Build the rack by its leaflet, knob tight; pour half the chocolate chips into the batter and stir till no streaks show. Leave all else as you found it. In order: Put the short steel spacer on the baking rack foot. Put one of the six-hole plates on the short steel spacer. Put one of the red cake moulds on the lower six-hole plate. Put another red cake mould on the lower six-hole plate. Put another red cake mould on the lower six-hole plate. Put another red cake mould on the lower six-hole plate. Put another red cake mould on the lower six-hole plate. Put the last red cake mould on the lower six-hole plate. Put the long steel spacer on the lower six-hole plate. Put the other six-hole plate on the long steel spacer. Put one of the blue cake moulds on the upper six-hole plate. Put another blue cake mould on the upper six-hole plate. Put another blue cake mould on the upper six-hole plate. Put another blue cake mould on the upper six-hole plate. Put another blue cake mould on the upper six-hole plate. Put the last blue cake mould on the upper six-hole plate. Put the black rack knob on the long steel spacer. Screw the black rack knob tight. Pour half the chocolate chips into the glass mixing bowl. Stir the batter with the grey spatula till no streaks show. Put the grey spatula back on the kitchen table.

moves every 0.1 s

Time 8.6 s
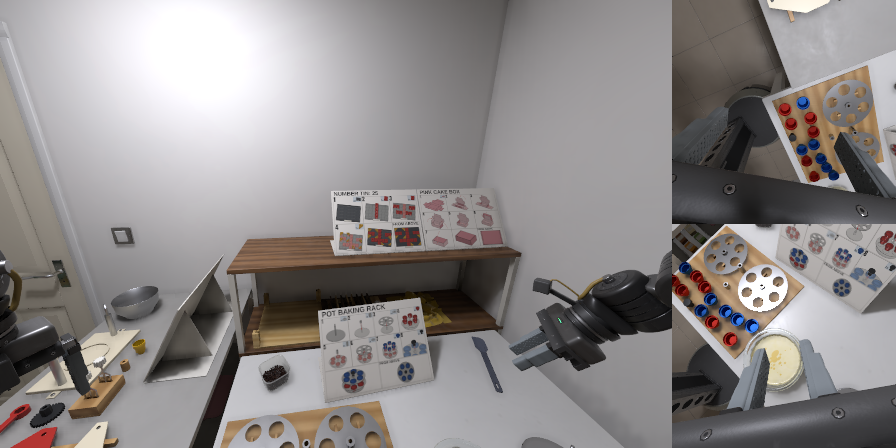C516 R595598346449582527546500589033e656541266 L401583302500600500545500589110e377499244 E483516

R504499496 L503498498
L503498498
hold
hold
hold
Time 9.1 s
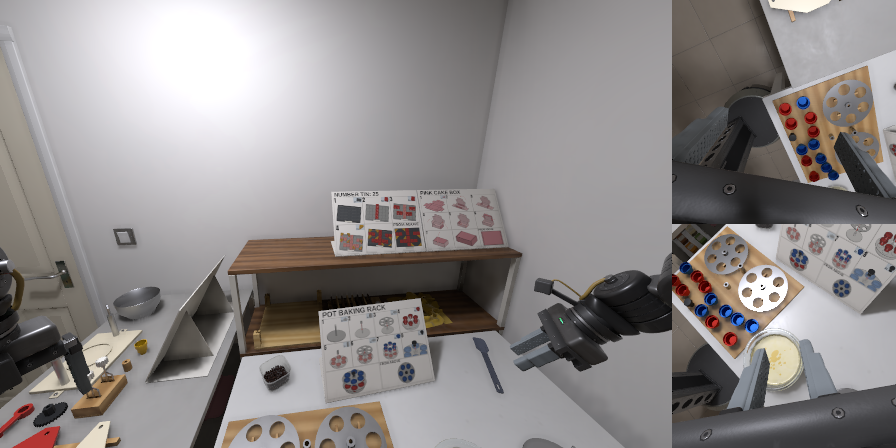C516 R596598346449581527546500589033e654540268 L401582303500600500545500589110e377499245 E483516

hold
hold
hold
hold
hold
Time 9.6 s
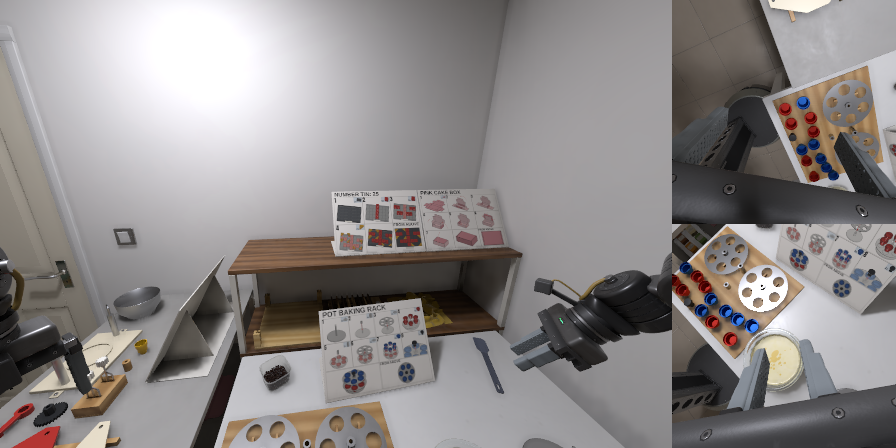C516 R595598346449581527546500589033e654540268 L401582303500600500545500589110e376499246 E483516

E499503
E495521
E488552
E481587
E475612
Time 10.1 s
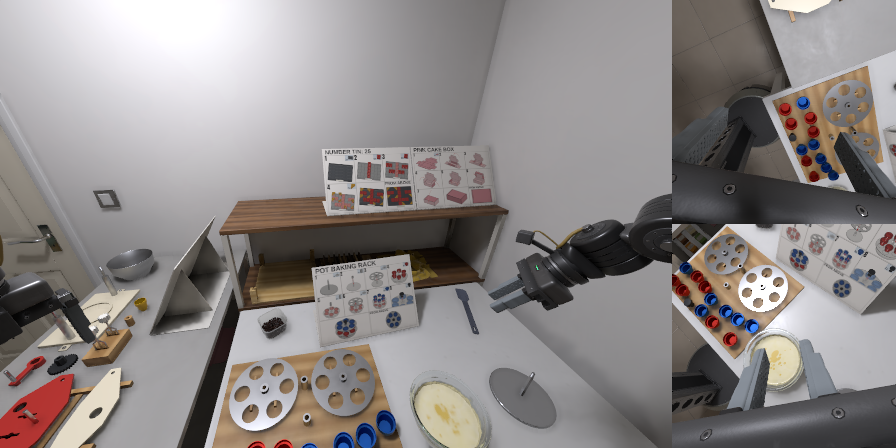C529 R589593351447581524542500591033e652536276 L397578299500600500540500592110e376494240 E480529

E473618
E476604
E484572
hold
hold
